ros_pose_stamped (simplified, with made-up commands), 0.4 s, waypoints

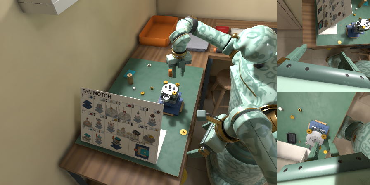R 452 -80 1060, 0 0 -100, -96 -29 0, 31. L 401 340 1135, 43 -26 -86, -50 -87 1, 110. Base. Camera 506 686 1728, 15 -68 -72, -99 -10 -11
right_pose: {position: {x: 0.4525, y: -0.0800, z: 1.0597}, orientation: {x: -0.803, y: 0.596, z: 0.000, w: 0.001}}
right_gripper: {position: 0.0315}
left_pose: {position: {x: 0.4011, y: 0.3400, z: 1.1353}, orientation: {x: 0.933, y: -0.248, z: 0.251, w: 0.070}}
left_gripper: {position: 0.1100}
base: {forward: 0.0000, left: 0.0000, turn_left: 0.000}

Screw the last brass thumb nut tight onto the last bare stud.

right_pose: {position: {x: 0.4527, y: -0.0800, z: 1.0591}, orientation: {x: -0.804, y: 0.595, z: 0.001, w: 0.001}}
left_pose: {position: {x: 0.4006, y: 0.3402, z: 1.1350}, orientation: {x: 0.932, y: -0.250, z: 0.252, w: 0.069}}
base: {forward: 0.0167, left: -0.0069, turn_left: 0.087}
